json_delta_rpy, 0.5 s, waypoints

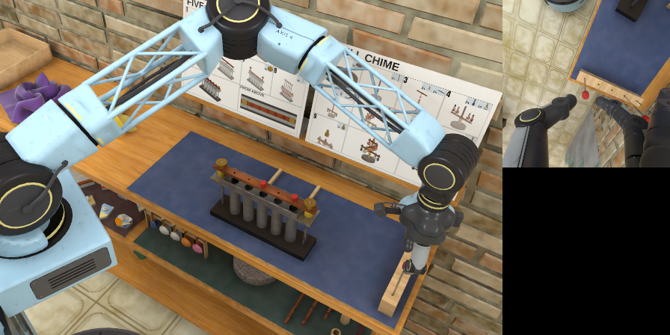R 722 -391 217, 1 2 -100, 71 71 2, 32, tips 0 -29 175, 30 123 158, 0 27 178, -30 125 156. Camera 79 -702 1078, 42 58 -70, 82 -57 1

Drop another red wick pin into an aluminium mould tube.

{"arm": {"position": {"x": 2.1, "y": -3.0, "z": -29.6}, "rotation": {"roll": 2.1, "pitch": -0.7, "yaw": -0.1}, "thumb": {"thumb_x": 0.0, "thumb_y": 0.3, "thumb_z": 0.0}, "index": {"index_x": 0.0, "index_y": 1.3, "index_z": -1.3}, "middle": {"middle_x": 0.0, "middle_y": 0.0, "middle_z": -0.1}, "ring": {"ring_x": 0.0, "ring_y": -0.6, "ring_z": 0.7}}}
